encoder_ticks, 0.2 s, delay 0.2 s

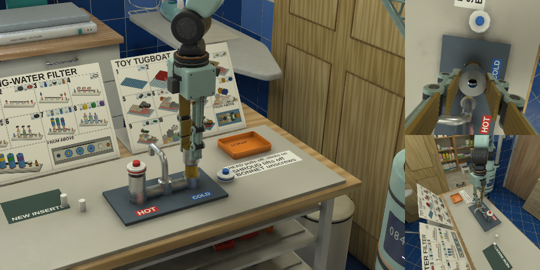R joints 43 31 120 0 29 138, 499 -443 146, 0 -1 -100, 1 100 -1, 43. Torso joints 151. Camera 1171 810 886, -44 -78 -44, -87 49 1
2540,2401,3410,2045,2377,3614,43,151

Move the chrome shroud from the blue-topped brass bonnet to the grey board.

2564,2363,3345,2046,2485,3590,34,151
